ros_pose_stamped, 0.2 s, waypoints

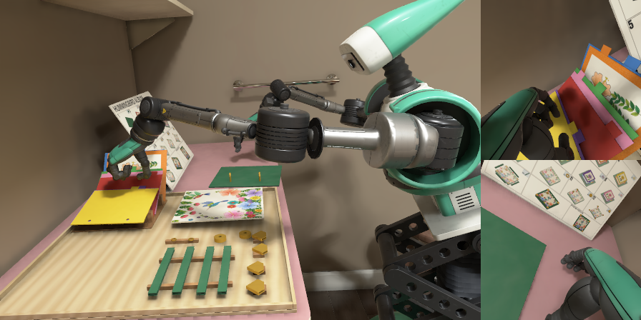R 572 -295 58, -1 -1 -100, 100 -6 -1, 96, tips 15 -10 124, 21 104 125, 4 104 125, -12 104 122, -28 103 103. L 798 149 84, 4 -20 -98, -99 -16 0, 16, tips 17 -25 107, 17 -69 108, 6 -43 74, -10 -40 66, -22 -39 60. Base. Camera 287 1041 385, 23 -94 -26, -97 -22 -7
right_pose: {position: {x: 0.5723, y: -0.2946, z: 0.0577}, orientation: {x: 0.728, y: 0.685, z: -0.010, w: 0.001}}
right_gripper: {position: 0.0960}
right_thumb: {thumb_x: 0.0151, thumb_y: -0.0100, thumb_z: 0.1236}
right_index: {index_x: 0.0210, index_y: 0.1035, index_z: 0.1245}
right_middle: {middle_x: 0.0037, middle_y: 0.1037, middle_z: 0.1253}
right_ring: {ring_x: -0.0125, ring_y: 0.1043, ring_z: 0.1216}
right_little: {little_x: -0.0282, little_y: 0.1032, little_z: 0.1029}
left_pose: {position: {x: 0.7983, y: 0.1494, z: 0.0844}, orientation: {x: 0.757, y: -0.645, z: 0.080, w: 0.067}}
left_gripper: {position: 0.0156}
left_thumb: {thumb_x: 0.0172, thumb_y: -0.0254, thumb_z: 0.1065}
left_index: {index_x: 0.0172, index_y: -0.0687, index_z: 0.1077}
left_middle: {middle_x: 0.0061, middle_y: -0.0432, middle_z: 0.0740}
left_ring: {ring_x: -0.0099, ring_y: -0.0400, ring_z: 0.0662}
left_little: {little_x: -0.0216, little_y: -0.0394, little_z: 0.0597}
base: {forward: 0.0000, left: 0.0000, turn_left: 0.000}

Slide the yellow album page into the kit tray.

right_pose: {position: {x: 0.5720, y: -0.2945, z: 0.0572}, orientation: {x: 0.728, y: 0.686, z: -0.009, w: -0.005}}
right_thumb: {thumb_x: 0.0163, thumb_y: -0.0106, thumb_z: 0.1237}
right_index: {index_x: 0.0210, index_y: 0.1034, index_z: 0.1246}
right_middle: {middle_x: 0.0040, middle_y: 0.1037, middle_z: 0.1253}
right_ring: {ring_x: -0.0125, ring_y: 0.1048, ring_z: 0.1216}
right_little: {little_x: -0.0282, little_y: 0.1043, little_z: 0.1022}
left_pose: {position: {x: 0.8005, y: 0.1396, z: 0.0624}, orientation: {x: 0.754, y: -0.647, z: 0.088, w: 0.063}}
left_gripper: {position: 0.0153}
left_thumb: {thumb_x: 0.0172, thumb_y: -0.0251, thumb_z: 0.1066}
left_index: {index_x: 0.0171, index_y: -0.0689, index_z: 0.1080}
left_middle: {middle_x: 0.0061, middle_y: -0.0432, middle_z: 0.0741}
left_ring: {ring_x: -0.0099, ring_y: -0.0400, ring_z: 0.0663}
left_little: {little_x: -0.0214, little_y: -0.0394, little_z: 0.0598}
base: {forward: 0.0001, left: 0.0000, turn_left: 0.000}
